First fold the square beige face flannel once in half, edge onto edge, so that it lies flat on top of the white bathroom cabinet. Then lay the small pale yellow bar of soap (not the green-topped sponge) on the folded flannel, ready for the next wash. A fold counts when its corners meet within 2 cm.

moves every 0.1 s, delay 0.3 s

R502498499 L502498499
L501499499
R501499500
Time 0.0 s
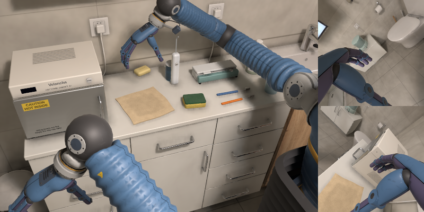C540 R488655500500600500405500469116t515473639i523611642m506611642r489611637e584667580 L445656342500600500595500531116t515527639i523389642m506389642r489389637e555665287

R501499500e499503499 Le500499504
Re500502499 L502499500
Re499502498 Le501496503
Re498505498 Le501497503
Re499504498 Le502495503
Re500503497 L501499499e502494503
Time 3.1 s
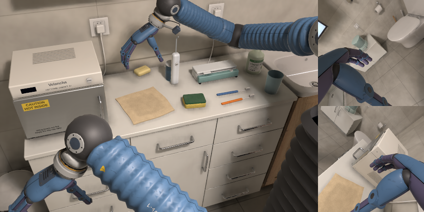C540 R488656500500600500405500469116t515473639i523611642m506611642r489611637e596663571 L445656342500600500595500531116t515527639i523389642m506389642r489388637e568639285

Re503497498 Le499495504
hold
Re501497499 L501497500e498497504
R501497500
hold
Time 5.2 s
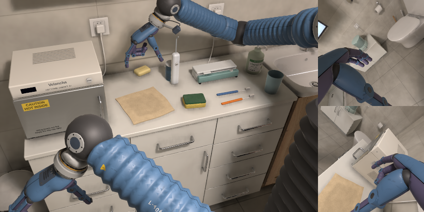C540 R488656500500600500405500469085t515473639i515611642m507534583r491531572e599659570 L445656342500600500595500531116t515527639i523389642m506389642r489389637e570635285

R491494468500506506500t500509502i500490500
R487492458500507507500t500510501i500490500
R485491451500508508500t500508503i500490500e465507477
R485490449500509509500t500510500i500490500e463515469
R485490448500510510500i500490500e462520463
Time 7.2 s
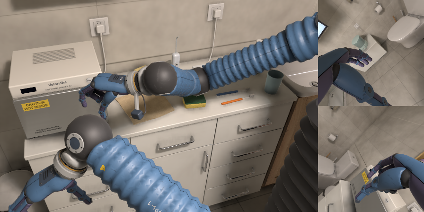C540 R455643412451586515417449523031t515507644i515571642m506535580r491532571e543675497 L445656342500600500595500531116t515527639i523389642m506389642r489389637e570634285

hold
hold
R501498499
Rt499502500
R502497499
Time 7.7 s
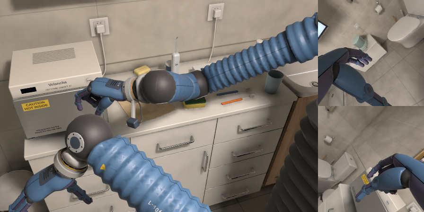C540 R454642408449584516419446525030t516508644i515572642m506535580r491531570e541675491 L445655342500600500595500531116t515527639i523389642m506389642r489388637e570634285

R503496498
hold
hold
hold
R501498500
R502496501499501500500
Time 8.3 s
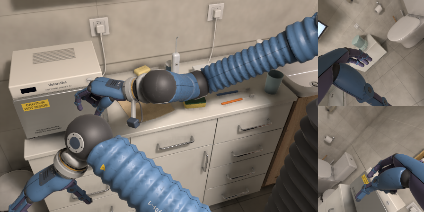C540 R454642408449584516419446525029t516509644i515572642m506535580r491531570e541675491 L445656342500600500595500531116t515527639i523389642m506389642r489389637e570634285

R502494504498502500500e503507493
R503491508497502499500e506513488
R504490512496503499500e509517484
R504490518494505499500e512520482
R504493524493507498500e516523478
R505496532493509497500e519526476
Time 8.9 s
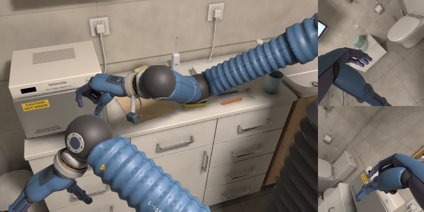C540 R454640411450586514419448529029t516509644i515572642m506535580r491531570e542678489 L445656342500600500595500531116t515527639i523389642m506389642r489388637e570634285

R507501539493510496500e522528474
R509508547493511495500e526530473
R512516553492513493500e529530472
R516525558492514491500e532530471
R521533561493515490500e535529472
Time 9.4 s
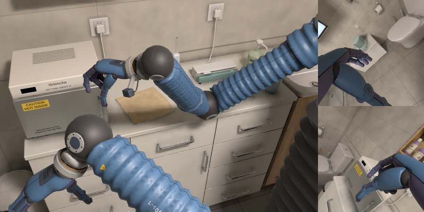C540 R457639427457590508422458547029t516509644i515572642m506535580r491531570e551690478 L445656342500600500595500531116t515527639i523389642m506389642r489388637e570634285

R525540563493515489500e536528473
R530545562494515488500e537525474
R535548558495515487500e537522476
R538548553495514487500e535519478
R540546547496512487500e532516480
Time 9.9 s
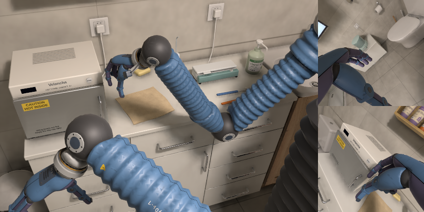C540 R468657458475597502431481570029t516509644i515572642m506535580r491531570e568706463 L445655342500600500595500531116t515527639i523389642m506389642r489388637e570634285

R539542540497511488500e529514483
R535535532497509490500e524511487
R530528525498507492500e519508490
R523519517499505494500e514505493
R514510509500504496500e507502496
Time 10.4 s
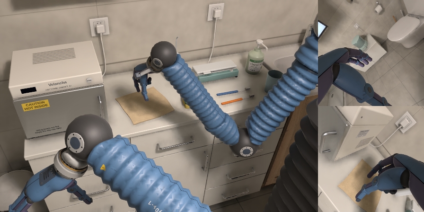C540 R488682483496600496447502585029t516509644i515572642m506535580r491531570e586716452 L445656342500600500595500531116t515527639i523389642m506389642r489388637e570634285

hold
hold
hold
hold
R501509500
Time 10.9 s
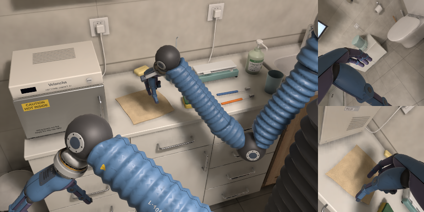C540 R496690490504600494453507588029t516509644i515572642m506535580r491531570e593718448 L445656342500600500595500531116t515527639i523389642m506389642r489388637e570634286

R502521500500499501500e518508510
R502528500e524511521
R502528501e522509515
R502527500e518506503
R502525499
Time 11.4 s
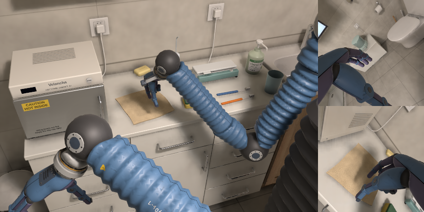C540 R496696490503600494452507588029t516509644i515572642m506535580r491531570e597720450 L445656342500600500595500531116t515527639i523389642m506389642r489388637e570634286

R501520499
R501514500
R501511500
R501509500
R501505499
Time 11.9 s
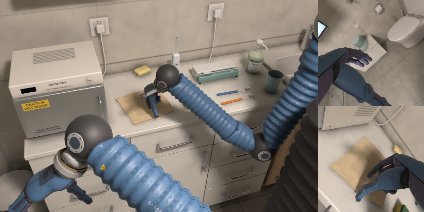C540 R496709490503600494452507588029t516509644i515572642m506535580r491531570e607724453 L445656342500600500595500531116t515527639i523389642m506389642r489389637e570634286

hold
hold
R502499487500502500500e500500505
R502498475499505500500i500500501e501500507
R502498469499507500500e499499497
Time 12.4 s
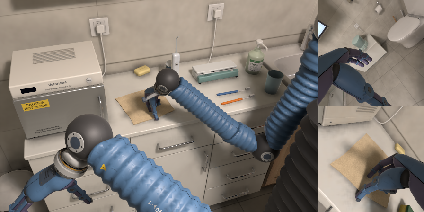C540 R496713490503600494452506588029t516509644i515572642m506535580r491531570e609724453 L445655342500600500595500531116t515527639i523389642m506389642r489388637e570634286

R502499467500507500500e498499496
R502499466500507499500e497499500
R502499468500507499500e497499495
R502500474502505501500
R502501481506503503500
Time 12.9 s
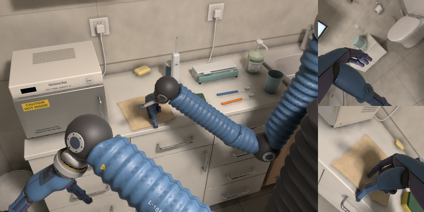C540 R497713477502600494461506592030t516509644i515573642m506535580r491531571e610724453 L445656342500600500595500531116t515527639i523389642m506389642r489388637e570634286

R503503489512502504500i500498500
R503504493516501505500
R503505495517500506500
R502505496518500506500e514504518
R502505496518500506500e512504520
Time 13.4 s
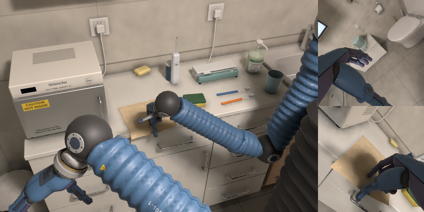C540 R497714467497600507468492594030t516509644i515573643m506535580r491531571e612725452 L445656342500600500595500531116t515527639i523389642m506389642r489388637e570634286

R503506496518500506500i501499499
R502506496518500507500
R502506496518500507500
R502505497518500506500
R502505497518500506500
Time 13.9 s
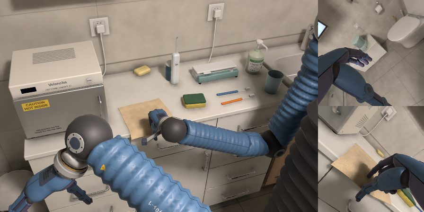C540 R497716467487591539471459586029t516509644i515572642m506535580r491531571e619727460 L445656342500600500595500531116t515527639i523389642m506389642r489388637e570634286

R502505498518500506500e500499520
R502504499517500506500i500499500
R501500499514500505500
R501497499510500503500i499499501
R501496499506500502500
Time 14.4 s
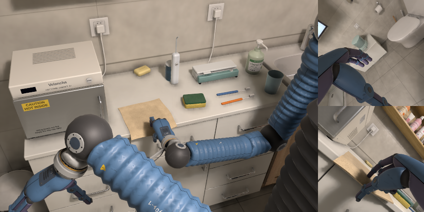C540 R497719467477572566477430568029t516509644i516572642m506535580r491531571e623727469 L445655342500600500595500531116t515527639i523389642m506389642r489389637e570634286

R501497500i499501500
Ri500501500
hold
Rt499502500i500498500
R501496500t499505501i500494500
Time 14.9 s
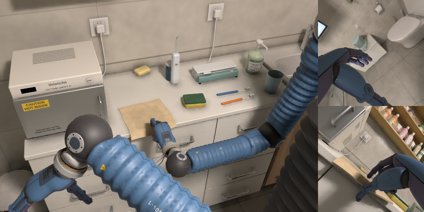C540 R497718467474561575481421558029t516509644i515572642m506535580r491531571e622727474 L445656342500600500595500531116t515527639i523389642m506389642r489388637e570634286

R501494500
R501494500t499505500i500494500
R501494500i500494500
R501495500i500494500
R501495500t499505500i500494500
R501496500t499505500i500494499
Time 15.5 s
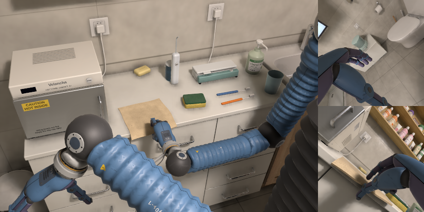C540 R497717467475561575481421558022t516513644i515565643m506535580r491531571e622727474 L445656342500600500595500531116t515527639i523389642m506389642r489388637e570634286

R501496500t499505500i500494499
R501496500t499505500i500494500
R501495500t499505500
R501496501t499505500i500495500
R501496501t499505500i500494500
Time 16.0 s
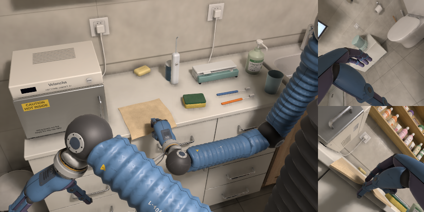C540 R497715467475561575481421558014t516517644i515556642m506535580r491531571e622727474 L445656342500600500595500531116t515527639i523389642m506389642r489388637e570634286

R501496500t499505500i500494500
Rt498505500i500494500
R501497500t498505500i500494500
R501496500i500493499
Rt499505500
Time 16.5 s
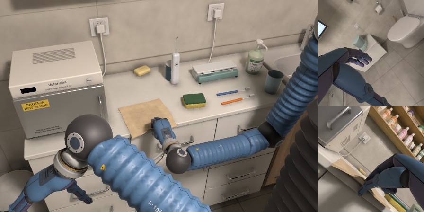C540 R497714468475561575481421558005t516522645i515548643m506535580r491531571e622727474 L445656342500600500595500531116t515527639i523389642m506389642r489389637e570634286

hold
hold
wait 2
R499492505495499498500
R497485511490498496500t499500500
R495479515486498495500t500515500i503484492m500499499r500501498
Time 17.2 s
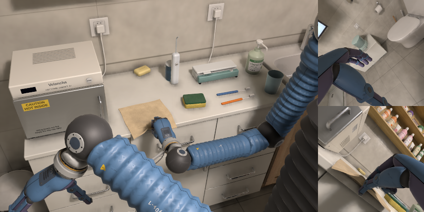C540 R497714468475561575481421558001t516523645i515544643m506535580r491531571e621727474 L445656342500600500595500531116t515527639i523389642m506389642r489389637e570634286

R494477519484498495500t501533497i506470482m500500496r500500496e488498496
R491475527482498494500t502548492i509462472r500500496e483497497
R489476534482499493500m501500496r500501496e479496498
R486481539482500493500m501500496r500501496e475495498
R485488542482500494500e474494500
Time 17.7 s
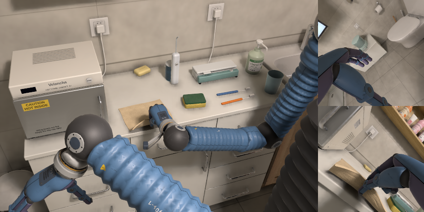C540 R494706475478578558473438573000t516523645i515541642m506536578r491531568e619726473 L445655342500600500595500531116t515527639i523389642m506389642r489389637e570634286

R486495541482500494500m500500496r500501497e475494501
R487501537483500494500r500501497
R490504530483500493500r500501497
R493503522482500493500m501500496r500501497
R494503518482500494500
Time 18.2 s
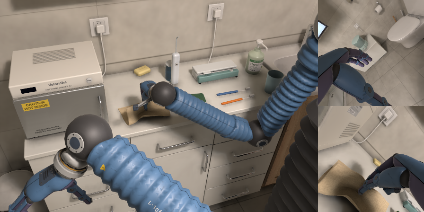C540 R487702494489595529467469589000t516524645i516541642m506536577r491533562e607724472 L445656342500600500595500531116t515527639i523389642m506389642r489388637e570634286

R495503516482500494500m500500496r500502498
R496504514483500494500
R497505511483500493500m500500496e477490498
R498506508482500493500m500500496
R499505506482500494500
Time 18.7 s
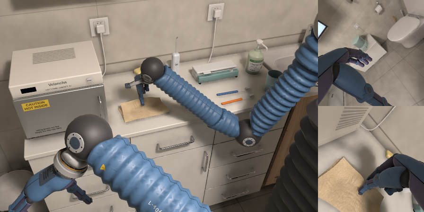C540 R483705504501600496465504593000t516524645i516541642m506537574r491535558e595720469 L445656342500600500595500531116t515527639i523389642m506389642r489388637e570634285

R499506504483500494500m500500496e475489483
R499505503484500494500e467483460
R500504502487500495500m501500496e465479451
R501503500491500496500e471480460
R501502499495500497500
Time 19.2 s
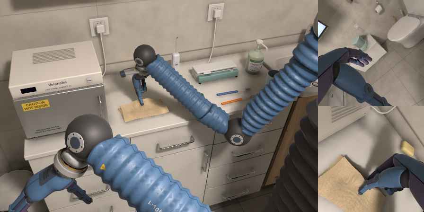C540 R483709506513592464467538586000t516524645i516541642m506537571r491536558e583715465 L445656342500600500595500531116t515527639i523389642m506389642r489388637e570634285

Rm500500497
R502498501
hold
Rm500500497
hold
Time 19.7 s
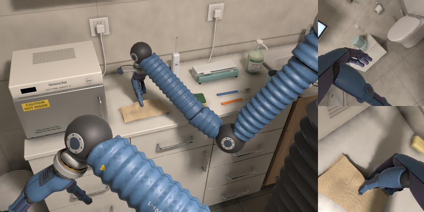C540 R483711505518586452470551581000t516524645i516541642m507538570r491536558e572708450 L445656342500600500595500531116t515527639i523389642m506389642r489388637e570634285

R501498499t502542493i508468477m500499498r500500501
Rt500524498i503487490m500499502r500498505
Rt499504500i500511499m500497507r500497509
Rt499496499i499519500m500498506r500499508
Rt499493499i500518500r500499507
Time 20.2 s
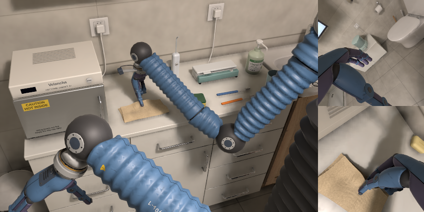C540 R483711506518586453470550581000t516524645i515541642m506538570r491536558e572708450 L445656342500600500595500531116t515527639i523389642m506389642r489388637e570634285

Rm500500503r500498505
Ri500503501r500498503
Ri500501501m500500503
R501497499t499499500e498498496
R501496499e497497495
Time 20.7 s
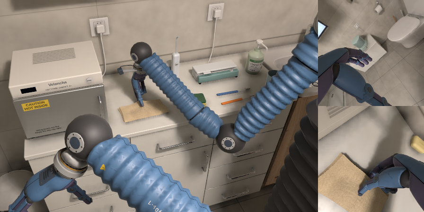C540 R483711506518586453470550581013t516522644i515562641m506537574r491531571e572708450 L445655342500600500595500531116t515527639i523389642m506389642r489388637e570634285

R499494504m500500503e494496499
R497492512e490494506
R495490516e488493510
R495488516501500501500i500499500e489493511
R495483515504500502500
R496476513509500504500
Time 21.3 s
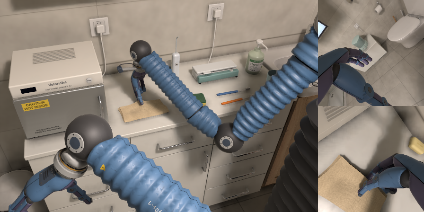C540 R482709508518586453470550581014t516521644i515563642m506537576r491531571e570706450 L445656342500600500595500531116t515527639i523389642m506389642r489389637e570634285

R497474510511500504500
R499476508510500504500
R499482506507500503500
hold
hold
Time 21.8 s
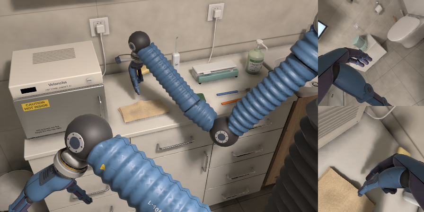C540 R479701516514591462468540586014t516521644i515562642m506537576r491531571e567704455 L445656342500600500595500531116t515527639i523389642m506389642r489389637e570634285

hold
hold
Rt499497500i500503500
Rt499493500i500507500
Rt499490500i500510500
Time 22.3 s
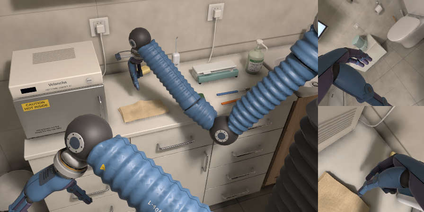C540 R478697518512594468467534588014t516521644i515562642m506537576r491531571e567704457 L445656342500600500595500531116t515527639i523389642m506389642r489388637e570634285

Rt499489499i500510500m501499502
Rt499489499i500510500
Rt499489498i499510500m500499502
Rt499489498i499511500
Rt500489498i500511500m500499502
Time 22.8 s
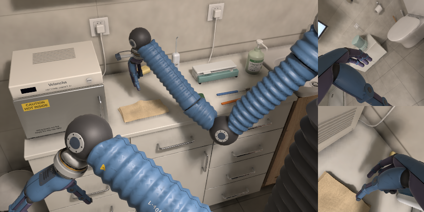C540 R478697518512594468467534588031t516509644i515574642m506536578r491531571e567704457 L445656342500600500595500531116t515527639i523389642m506389642r489389637e570634285

Rt500488500i500511500
R501497500t500490501i500511500
R501498503501500500500t500488499i500511500
R500499513504501502500t500488498i500510500e498499500
R498501529508502504500t500489497i500510500e497498497
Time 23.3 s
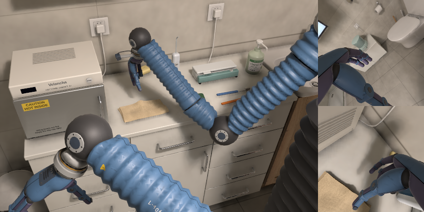C540 R478697518512594468467534588056t515492643i515592642m506534580r491531571e567704457 L445656342500600500595500531116t515527639i523389642m506389642r489388637e570634285

R498503544512503506500t500490497i500510500e496497497
R500503553515503506500e496497497
R503503555516503505500e497497497
R505502550515502504500e497498498
R505500538513502503500e498499498
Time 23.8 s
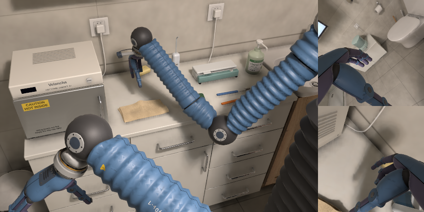C540 R477699533505598480468521592082t515475640i515609643m506534581r491531571e566704457 L445656342500600500595500531116t515527639i523389642m506389642r489388637e570634285

R504499521508501501500e499500498
hold
R502497501
hold
hold
